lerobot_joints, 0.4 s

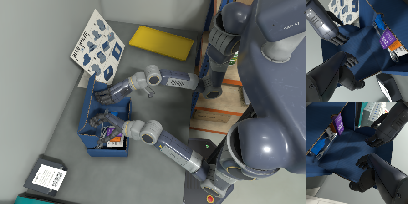R joints -39 1 29 108 15 -38 -90, 552 -118 976, 87 -31 -39, 34 94 1, 58, tips 15 11 124, 21 84 125, 4 84 125, -13 85 121, -28 87 110. L joints -20 2 -6 107 -20 -39 -55, 541 74 976, 82 41 -40, -45 89 -1, 59, tips 15 -10 124, 21 -84 125, 4 -84 125, -13 -85 122, -27 -87 109. Torso joints 634. Base. Camera 302 390 1760, 3 -52 -85, -100 -8 1
{"right_j1.pos": -39.2, "right_j2.pos": 1.3, "right_j3.pos": 29.2, "right_j4.pos": 108.1, "right_j5.pos": 14.6, "right_j6.pos": -38.4, "right_j7.pos": -90.5, "right_grip.pos": 61, "right_thumb_x.pos": 15.2, "right_thumb_y.pos": 10.6, "right_thumb_z.pos": 124.3, "right_index_x.pos": 20.8, "right_index_y.pos": 84.3, "right_index_z.pos": 125.4, "right_middle_x.pos": 4.2, "right_middle_y.pos": 83.8, "right_middle_z.pos": 125.0, "right_ring_x.pos": -12.5, "right_ring_y.pos": 85.0, "right_ring_z.pos": 121.3, "right_little_x.pos": -27.6, "right_little_y.pos": 87.2, "right_little_z.pos": 109.5, "left_j1.pos": -19.9, "left_j2.pos": 2.4, "left_j3.pos": -6.0, "left_j4.pos": 106.8, "left_j5.pos": -20.0, "left_j6.pos": -39.4, "left_j7.pos": -54.9, "left_grip.pos": 62, "left_thumb_x.pos": 15.0, "left_thumb_y.pos": -9.8, "left_thumb_z.pos": 124.3, "left_index_x.pos": 21.2, "left_index_y.pos": -84.2, "left_index_z.pos": 125.4, "left_middle_x.pos": 3.8, "left_middle_y.pos": -84.0, "left_middle_z.pos": 125.3, "left_ring_x.pos": -12.5, "left_ring_y.pos": -84.7, "left_ring_z.pos": 121.6, "left_little_x.pos": -27.3, "left_little_y.pos": -87.0, "left_little_z.pos": 109.3, "t1.pos": 634.4, "forward.pos": 0.0, "left.pos": 0.0, "turn_left.pos": 0.0}

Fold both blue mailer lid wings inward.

{"right_j1.pos": -33.8, "right_j2.pos": 7.4, "right_j3.pos": 33.5, "right_j4.pos": 114.1, "right_j5.pos": 20.5, "right_j6.pos": -59.4, "right_j7.pos": -82.1, "right_grip.pos": 61, "right_thumb_x.pos": 14.7, "right_thumb_y.pos": 10.0, "right_thumb_z.pos": 124.3, "right_index_x.pos": 20.8, "right_index_y.pos": 84.5, "right_index_z.pos": 125.4, "right_middle_x.pos": 4.3, "right_middle_y.pos": 84.0, "right_middle_z.pos": 125.1, "right_ring_x.pos": -12.5, "right_ring_y.pos": 84.8, "right_ring_z.pos": 121.3, "right_little_x.pos": -27.5, "right_little_y.pos": 87.2, "right_little_z.pos": 109.5, "left_j1.pos": -16.3, "left_j2.pos": 4.6, "left_j3.pos": -2.6, "left_j4.pos": 115.8, "left_j5.pos": -4.6, "left_j6.pos": -55.2, "left_j7.pos": -53.5, "left_grip.pos": 61, "left_thumb_x.pos": 15.2, "left_thumb_y.pos": -10.0, "left_thumb_z.pos": 124.3, "left_index_x.pos": 21.2, "left_index_y.pos": -84.4, "left_index_z.pos": 125.4, "left_middle_x.pos": 3.9, "left_middle_y.pos": -84.1, "left_middle_z.pos": 125.3, "left_ring_x.pos": -12.1, "left_ring_y.pos": -85.1, "left_ring_z.pos": 121.5, "left_little_x.pos": -27.3, "left_little_y.pos": -87.1, "left_little_z.pos": 109.3, "t1.pos": 634.3, "forward.pos": 0.0, "left.pos": 0.0, "turn_left.pos": 0.0}
